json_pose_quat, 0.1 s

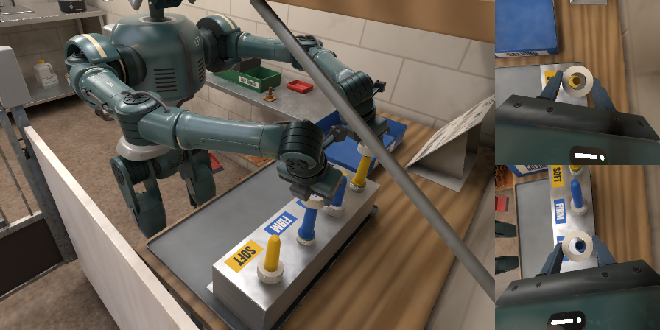R 628 -65 260, -6 54 -84, 99 10 0, 54. L 628 204 263, 16 53 -83, 96 -29 0, 54. Base. Camera 844 -551 690, -52 62 -58, 75 67 5
{"right": {"position": [0.628, -0.065, 0.260], "rotation": [0.212, -0.643, -0.712, -0.190], "gripper": 0.054}, "left": {"position": [0.628, 0.204, 0.263], "rotation": [0.171, -0.770, -0.569, -0.232], "gripper": 0.054}, "base": [0.000, 0.000, 0.000]}

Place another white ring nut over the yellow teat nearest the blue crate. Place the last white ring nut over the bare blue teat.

{"right": {"position": [0.629, -0.064, 0.255], "gripper": 0.044}, "left": {"position": [0.630, 0.205, 0.257], "rotation": [0.169, -0.768, -0.574, -0.228], "gripper": 0.044}}
